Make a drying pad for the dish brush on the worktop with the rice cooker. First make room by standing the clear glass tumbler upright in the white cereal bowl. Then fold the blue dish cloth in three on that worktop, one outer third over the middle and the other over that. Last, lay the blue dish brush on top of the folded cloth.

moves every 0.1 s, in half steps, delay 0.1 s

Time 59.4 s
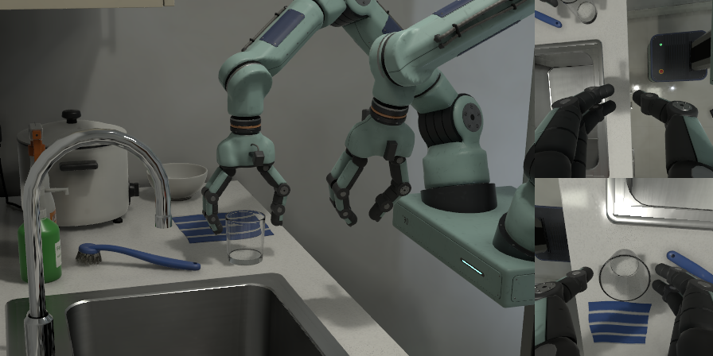C516 R491637670501600500404501471102t500437677i515561678m485561678e542534735 L543613614484596524595508531028t500526677i515475678m485475678e634512615

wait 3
Rt500504500i500498500m500498500
Rt500507500i500495500m500495500
Rt500506500
Rt500503500i500495500m500495500
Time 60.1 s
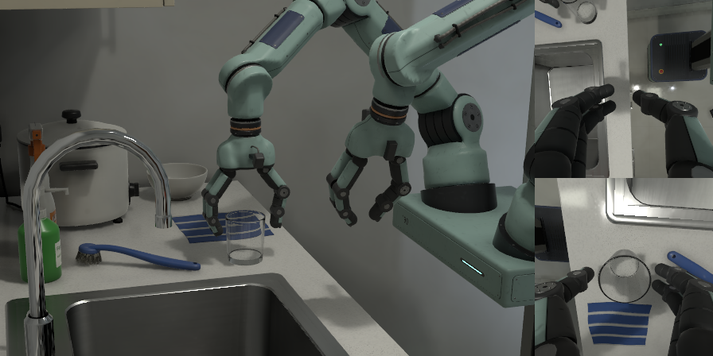C516 R491637670500600500404500471097t500440677i515560678m485560678e542534735 L543613614484596524595508531028t500526677i515475678m485475678e634512615

Ri500495500m500495500
Ri500495500m500495500
Rt500501500i500495500m500495500
Rt500503500i500495500m500495500
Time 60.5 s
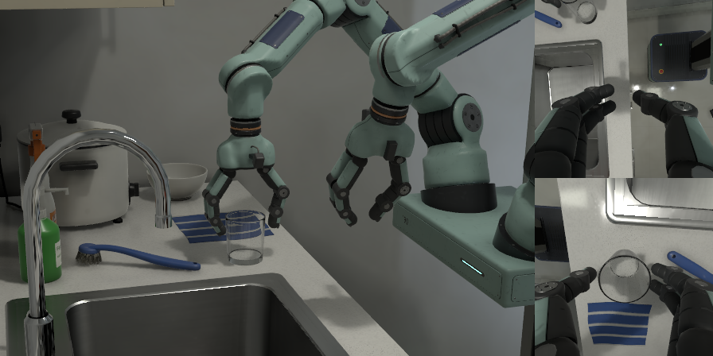C516 R491637670500600500404500471089t500443677i515554678m485554678e542534735 L543613614484596524595508531028t500526677i515475678m485475678e634512615

Rt500504500i500495500m500495500
Rt500504500i500495500m500495500
Rt500505500i500495500m500495500
Rt500505500i500495500m500495500
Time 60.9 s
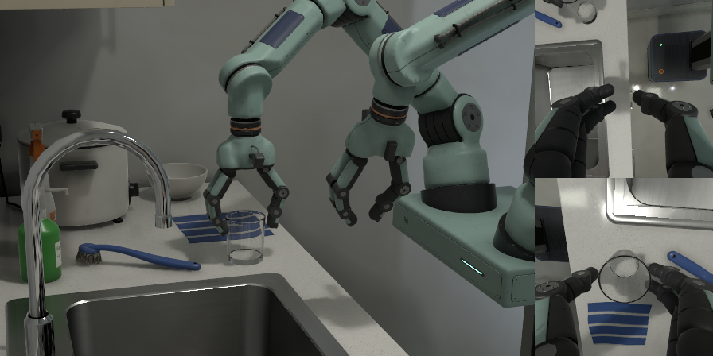C516 R491637670500600500404500471080t500446677i515548678m485548678e542534735 L543613614484596524595508531028t500526677i515475678m485475678e634512615

Rt500505500i500495500m500500501
Rt500505500i500495500m500501500
Rt500500499i500499500m500499500
Rt500506499i500496499m500494499
Rt500512499i500491499m500490499
Rt500516498i500488498m500488498
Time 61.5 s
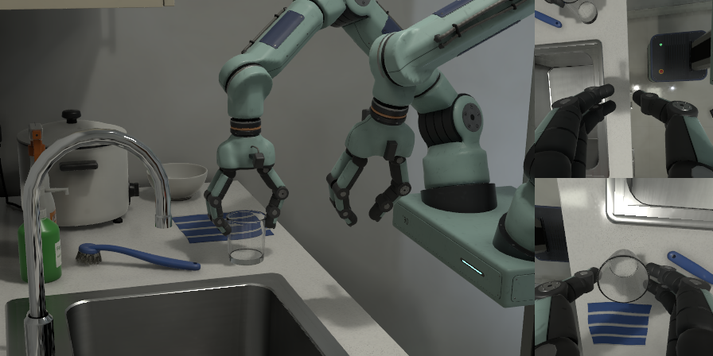C516 R491637670500600500404500471071t500451676i515544678m485545678e542534735 L543613614484596524595508531028t500526677i515475678m485475678e634512615

R500494500
R500476500t500516497i500487498m500487498
R497454504
R496440511
R492438523
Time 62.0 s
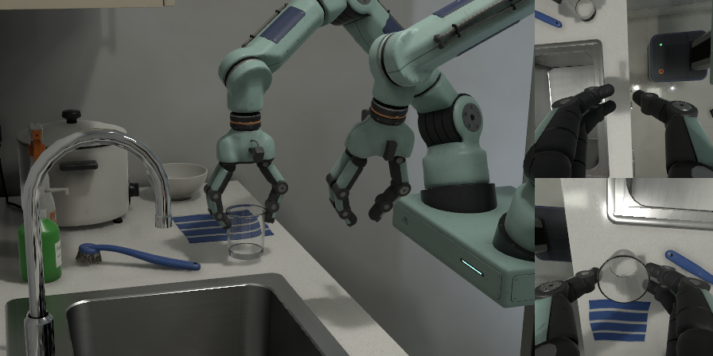C516 R491633670500600500404500471069t500453676i515543678m485545678e543533735 L542613614484596524595508531028t500526677i515475678m485475678e634512615

R482446543
R472460566
R464474585
R460484596e498490558
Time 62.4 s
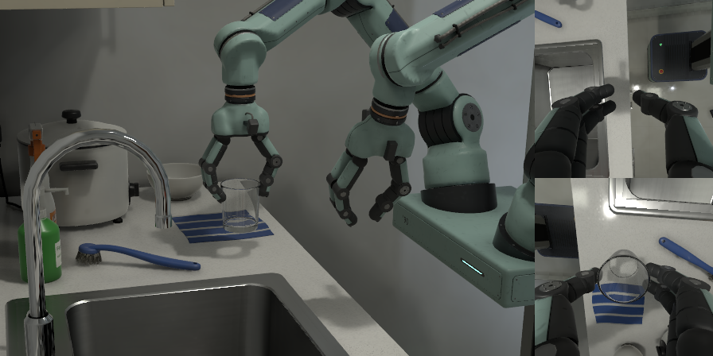C516 R487622679500600500404500471069t500453676i515543678m485545678e545529742 L543613614484596524595508531028t500526677i515475678m485475678e634512615

R459490600e496494558
R459490600e498496555
R460488598
R460488598
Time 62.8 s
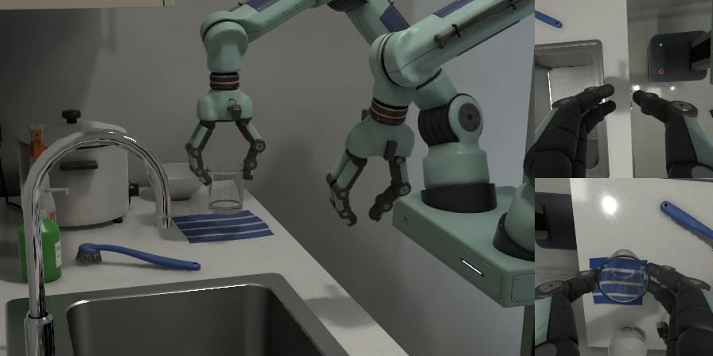C516 R478620699500600500404500471069t500453676i515543678m485545678e545527754 L542613614484596524595508531028t500526677i515475678m485475678e634513615

R459490600
R459490600
R460488598
R460488598
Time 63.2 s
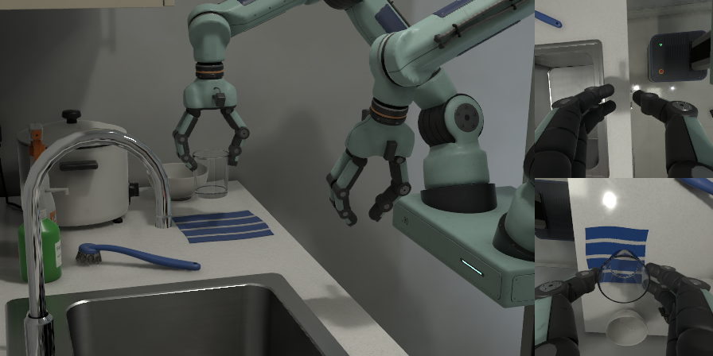C516 R469617720501600499404500471069t500453676i515543678m485545678e544527764 L542613614484596524595508531028t500526677i515475678m485475678e634513615

R460490598
R458490598
R460490598
R459490600
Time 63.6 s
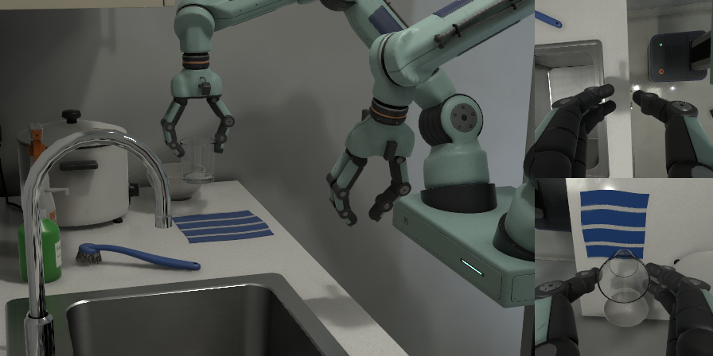C516 R461615741501600500404500471069t500453676i515543678m485545678e542529771 L542613614484596524595508531028t500526677i515475678m485475678e634513615

R459494600
R460496596
R461498591
R465496581
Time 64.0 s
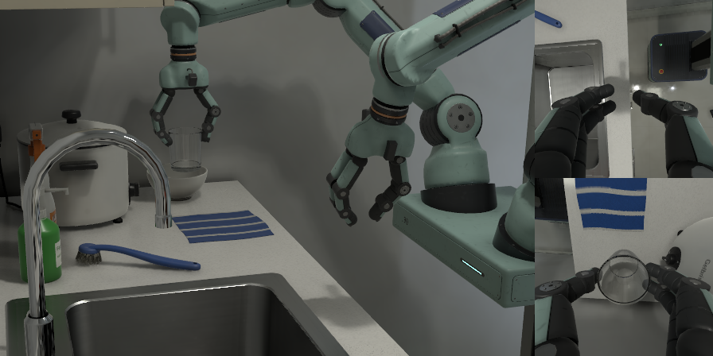C516 R452614762501600500404501471069t500453676i515543678m485545678e538534776 L542613614484596524595508531028t500526677i515475678m485475678e634513615

R474498562
R482498543
R492498523
hold
